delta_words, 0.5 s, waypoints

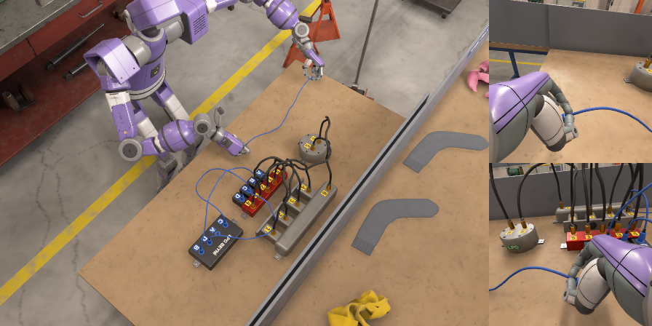R -33 1579 1105, 50 79 35, 58 0 -82, 0, tips 18 38 106, 19 53 108, 7 44 63, -10 42 56. L 256 1582 1465, -23 79 -57, -93 0 38, 0, tips 17 -38 105, 19 -54 108, 6 -45 63, -10 -42 56. Base. Camera 1639, -2 84 55, 100 3 0

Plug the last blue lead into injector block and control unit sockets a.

R left 26 up 47 near 12 tipaway 2 cw 1 tipright 3t501511494i502489493m500500500r500500500 L left 30 up 42 near 56 tipnear 4 cw 1 tipleft 2 open 1t502490495i502511494m500500501r500499499 B500500500
